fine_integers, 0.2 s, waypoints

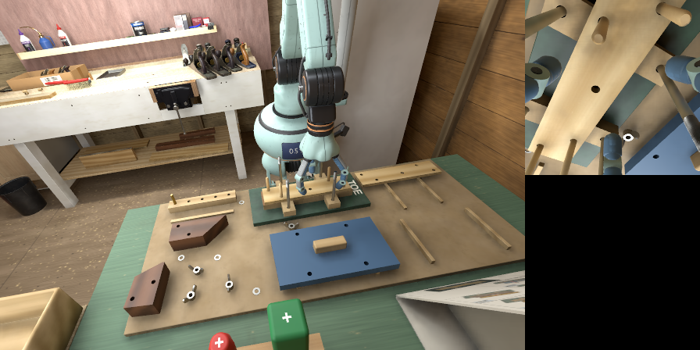R 418 -42 90, -1 -1 -100, 100 -1 -1, 90, tips 0 -53 147, 47 27 146, -45 26 147. Base. Camera 917 -214 522, -79 5 -61, 14 98 -11
41784,-4150,8959,22344,22078,-126,9003,0,-5278,14695,4653,2710,14621,-4524,2646,14650,0,0,0

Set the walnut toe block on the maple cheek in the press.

41801,-4152,12541,22359,22087,-149,9027,0,-5313,14698,4622,2707,14622,-4604,2732,14645,-2,-16,0
